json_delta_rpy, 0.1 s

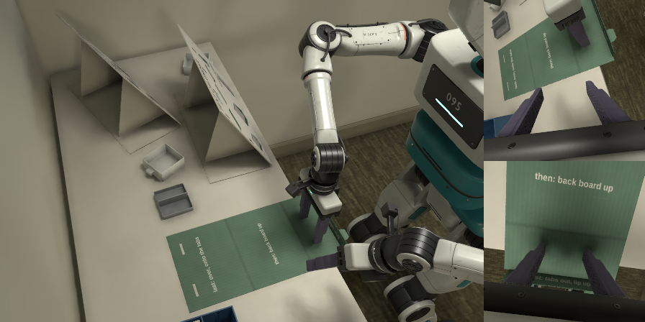R 461 5 15, 5 0 -100, 2 -100 0, 70. L 503 170 115, 30 -47 -83, -92 10 -39, 80. Camera 851 598 1033, -22 -63 -74, -94 33 0

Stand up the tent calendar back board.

{"right": {"position": {"x": -1.9, "y": 0.0, "z": -0.1}, "rotation": {"roll": 0.1, "pitch": -1.0, "yaw": 0.1}}, "left": {"position": {"x": 8.6, "y": -1.2, "z": -2.6}, "rotation": {"roll": -4.8, "pitch": 5.1, "yaw": 6.1}}}
